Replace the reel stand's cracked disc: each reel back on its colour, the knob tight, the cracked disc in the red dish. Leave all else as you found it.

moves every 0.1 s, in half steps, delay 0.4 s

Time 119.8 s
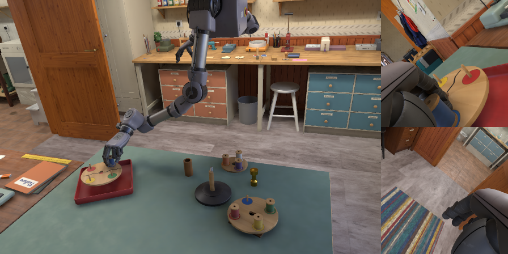C527 R481620736500600500405500531096t515488623i526605624m505606625r484606622l460602603e586573738 L398673526483594469548535580031t515477624i522431625m505431625r488457556l472460551e495609555

L500500500
hold
L500500500
hold
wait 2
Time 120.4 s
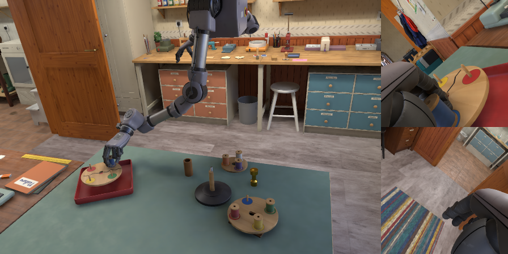C527 R481620736500600500405500531096t515488623i526605624m505606625r484606622l460602603e586573738 L398673526483594469549535580031t515477624i522431625m505431625r488457556l472460551e495609555

hold
L503506497504498496500
L504516496510498492500
L501530496508500494500
L500540497
L500532500
L501520501
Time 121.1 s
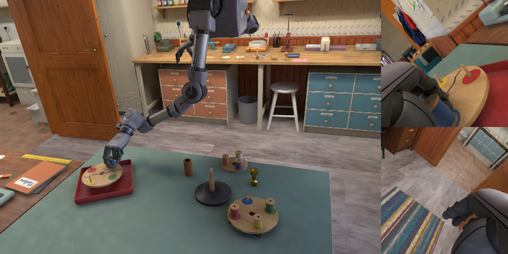C527 R481620736500600500405500531096t515488623i526605624m505606625r484606622l460602603e586573738 L399674525486595471549532581031t515477624i522431625m505431625r488457556l472460551e495609555

L500508500
L499502501
hold
Lm500508497
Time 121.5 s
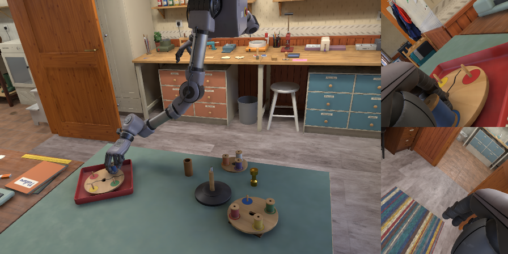C527 R481620736500600500405500531096t515488623i526605624m505606625r484606622l460602603e586573738 L399681525487596474549529582031t515477624i522431625m505431625r488457556l472460551e492609556

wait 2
Lt501488498i500506499m500505499
Lt500497500i500501500m500501500
Lt500501500i500499500m500499500
hold
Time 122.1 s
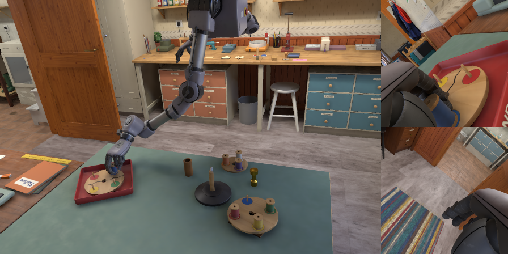C527 R481620736500600500405500531096t515488623i526605624m505606625r484606622l460602603e586573738 L399682525487596474549529582031t515477624i522431625m505431625r488457556l472460551e491609557

Lt500500499i500499500m500499500
Lt500501500i500499500m500499500
Lt500504500i500496500m500496500
Lt500506500i501493500m500493500r500501504l500501503
Lr500502506l500501504
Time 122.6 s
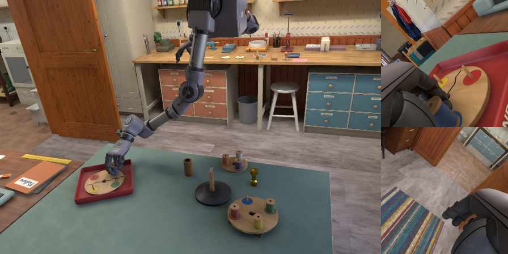C527 R481620736500600500405500531096t515488623i526605624m505606625r484606622l460602603e586573738 L399682525487596473549529582034t515478624i523430626m505430625r488457556l472460551e491609556

Lr500502508l500501504
Ll500501505
Lr500501504
Ll500501504
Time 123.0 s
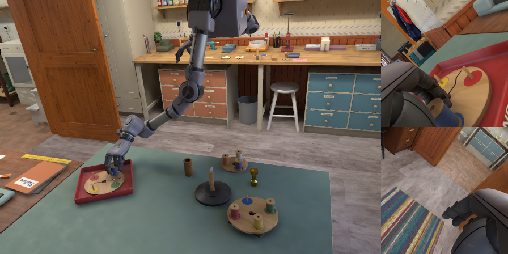C527 R481620735500600500405500531096t515488623i526605624m505606625r484606622l460602603e586573738 L399682525487596473549529582045t515483624i523423626m505423626r488458559l472461553e491609556

L500496497506500497500
L497494494511500494500t501501501r500500501
L495490490518500492500
L495486490524500489500
